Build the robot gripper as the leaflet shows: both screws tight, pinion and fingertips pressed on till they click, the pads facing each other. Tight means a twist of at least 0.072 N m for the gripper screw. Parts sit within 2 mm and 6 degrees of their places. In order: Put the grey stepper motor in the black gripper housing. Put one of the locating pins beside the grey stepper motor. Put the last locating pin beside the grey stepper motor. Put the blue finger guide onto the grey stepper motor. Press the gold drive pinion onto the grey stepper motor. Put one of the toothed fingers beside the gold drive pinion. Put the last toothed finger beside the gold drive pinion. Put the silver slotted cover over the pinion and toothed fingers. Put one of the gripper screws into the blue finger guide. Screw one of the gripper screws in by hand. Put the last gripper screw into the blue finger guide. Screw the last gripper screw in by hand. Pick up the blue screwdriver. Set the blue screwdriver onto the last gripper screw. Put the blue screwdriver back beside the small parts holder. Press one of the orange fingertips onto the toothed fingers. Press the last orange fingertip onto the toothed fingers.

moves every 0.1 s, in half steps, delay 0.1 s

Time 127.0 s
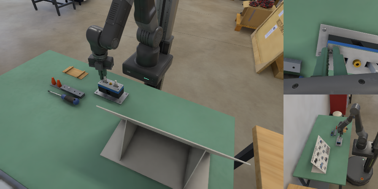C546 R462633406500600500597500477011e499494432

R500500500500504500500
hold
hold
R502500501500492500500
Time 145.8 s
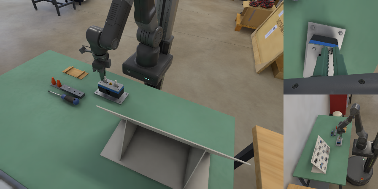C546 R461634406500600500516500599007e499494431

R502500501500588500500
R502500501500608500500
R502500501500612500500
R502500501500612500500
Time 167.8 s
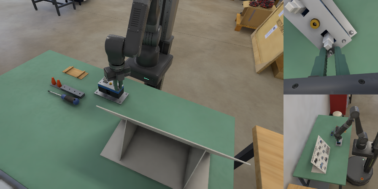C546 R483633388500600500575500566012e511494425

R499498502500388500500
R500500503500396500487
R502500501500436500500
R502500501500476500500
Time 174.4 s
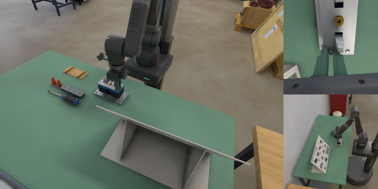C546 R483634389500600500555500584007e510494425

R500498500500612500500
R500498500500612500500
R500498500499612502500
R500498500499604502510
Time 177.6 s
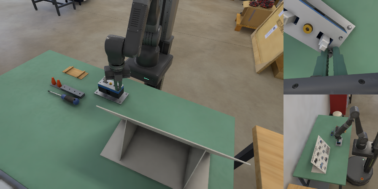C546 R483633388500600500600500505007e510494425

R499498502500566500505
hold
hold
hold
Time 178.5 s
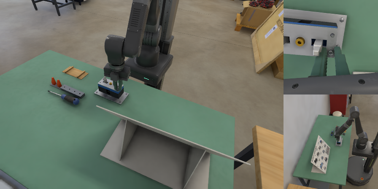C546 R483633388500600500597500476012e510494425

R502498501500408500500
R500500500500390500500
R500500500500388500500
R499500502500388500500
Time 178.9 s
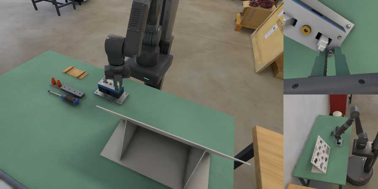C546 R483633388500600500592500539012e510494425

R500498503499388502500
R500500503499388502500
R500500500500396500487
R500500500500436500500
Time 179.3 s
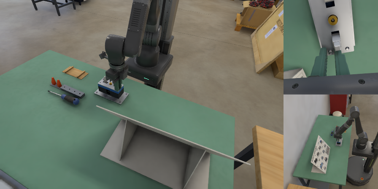C546 R483634389499600500533501595012e510494425

R500498500500476500500
hold
R502498501500508500500
R502498501500548500500
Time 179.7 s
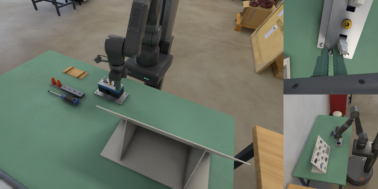C546 R483634388500600500514500599007e511494425

R502498501500588500500
R502498501500608500500
R500498500498612499500
R500498500498612499500
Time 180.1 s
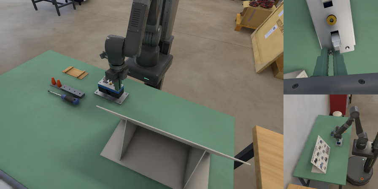C546 R483634389500600500571500570007e510494425

R500498500500612500500
R500498500500612500500
R500498500500604500510
R500498500500566500505
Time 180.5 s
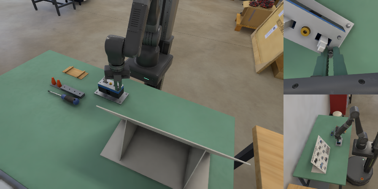C546 R483634389500600500600500495007e510494425

hold
hold
hold
hold
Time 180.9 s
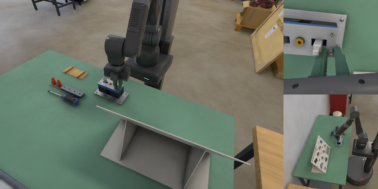C546 R483633388500600500597500476012e510494425

R500500503500492500500
R500500503500454500500
R500500503500412500500
R502498501500392500500
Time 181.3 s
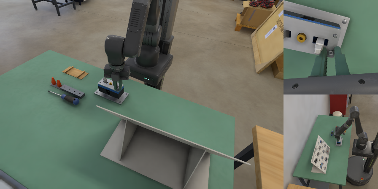C546 R483634389500600500600500509012e510494425

R500498500500388500500
R500500500500388500500
R500500503500388500500
R500498503500388500500
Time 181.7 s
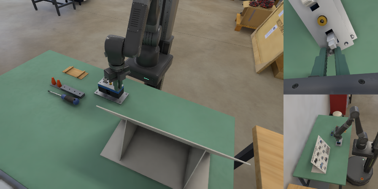C546 R483634388500600500560500580012e510494425

R499498502500396500487
R500500500500436500500
R502500501500476500500
hold
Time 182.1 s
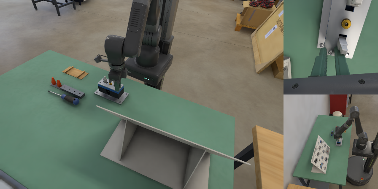C546 R483633388500600500514500599012e510494425

hold
hold
R499498502500508500500
R499498502497548500500
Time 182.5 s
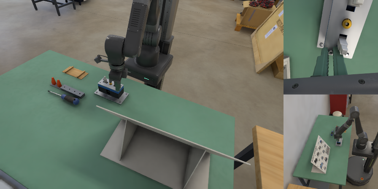C546 R483633388500600500516500599007e510494425

R499498502497588500500
R499498502500608500500
R500498500500612500500
R500498500500612500500
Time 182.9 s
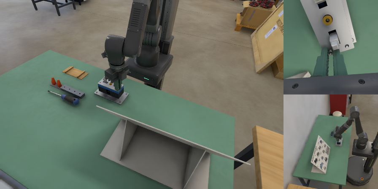C546 R483633388499600500578501562007e511494425

R502498501500612500500
R500498503500612500500
R499498502498604499510
R499498502498566499505
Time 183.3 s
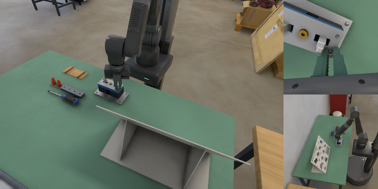C546 R483634388500600500599500486007e511494425

hold
hold
R502500501
hold
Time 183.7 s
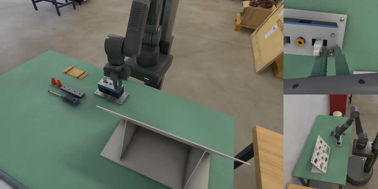C546 R483633388500600499597500476012e510494425

hold
hold
R500500503500454500500
R500500503502408501500
R500498500502390501500
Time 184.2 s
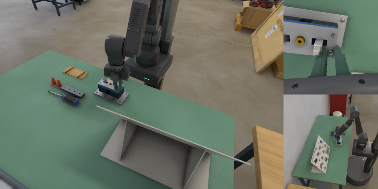C546 R483634389500600500600500499012e510494425

R500498500500388500500
R500500500500388500500
R500500503500388500500
R500498503500388500500
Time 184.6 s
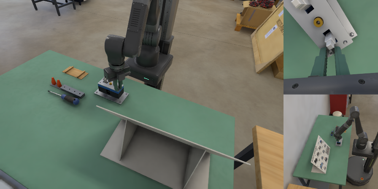C546 R483634388500600500568500573012e510494425

R500498503500396500487
R500500500500434500500
R500500500
hold
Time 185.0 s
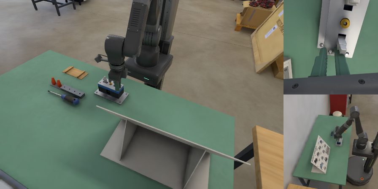C546 R483634388500600500514500599011e510494425

hold
hold
R500498500499508502500
R500498500499546502500
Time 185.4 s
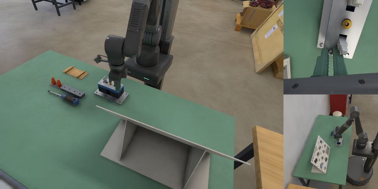C546 R483634388500600500516500599007e510494425

R502498501500588500500
R502498501498608499500
R500498500498610499500
R500498500500612500500
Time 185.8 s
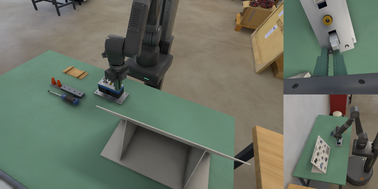C546 R483634389500600500578500563007e510494425

R500498500500612500500
R500498500498612499500
R500498500498604499510
R500498500500564500505
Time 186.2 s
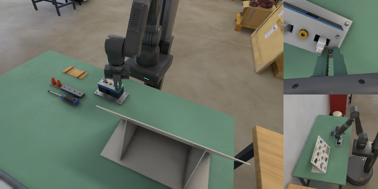C546 R483634389500600500599500486007e510494425

R500498500500524500500
hold
R500500503
hold
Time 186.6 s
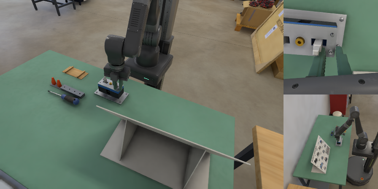C546 R483633388500600500597500475012e510494425

R500500503500492500500
R500500503500452500500
R502498501500412500500
R500498500500392500500
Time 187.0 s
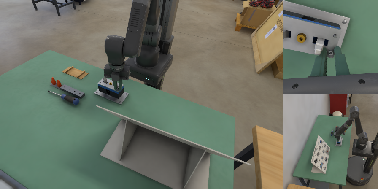C546 R483634389500600500600500509012e510494425

R500500500500388500500
R500500503500388500500
R500498503499388502500
R499498502499388502500
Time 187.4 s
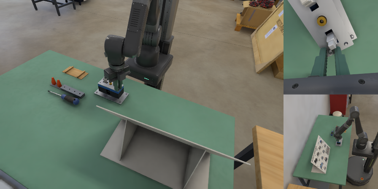C546 R483633389500600500560500580012e510494425

R500500500500396500487
R500500500500436500500
R502500501500476500500
hold
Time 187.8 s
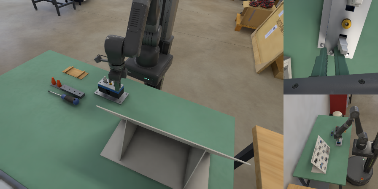C546 R483634388500600500514500599008e510494425

R502498501500508500500
R502498501500548500500
R502498501500588500500
R502498501500608500500
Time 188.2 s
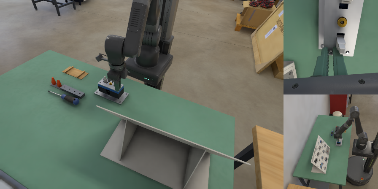C546 R483634389500600500546500589007e510494425

R502498501500612500500
R502498501500612500500
R500498500498612499500
R500498500498612499500
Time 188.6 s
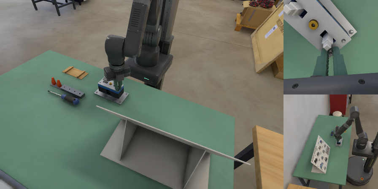C546 R483634389500600500597500525007e510494425

R500498500500604500510
R500498500500566500505
hold
hold
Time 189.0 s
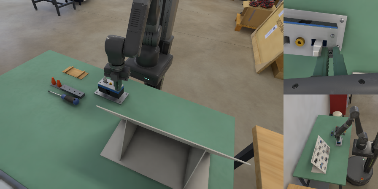C546 R483634389500600500597500475011e510494425

hold
hold
hold
hold
R500500503500454500500
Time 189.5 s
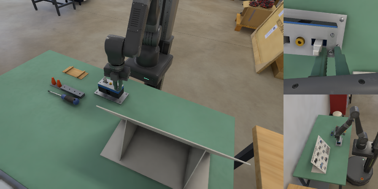C546 R483633388500600500597500476012e510494425

R500500503500408500500
R502500501500390500500
R500500500500388500500
R500498500500388500500
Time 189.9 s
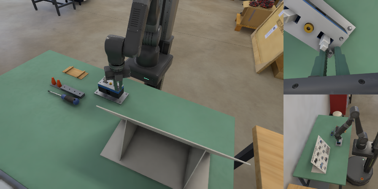C546 R483634388500600500587500549012e510494425

R499498502499388502500
R500500503499388502500
R502500501500396500487
R500500500500434500500
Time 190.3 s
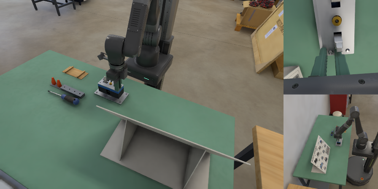C546 R483634388500600500524500597012e510494425

hold
R500498503
hold
R502498501500500500500
R502498501500508500500
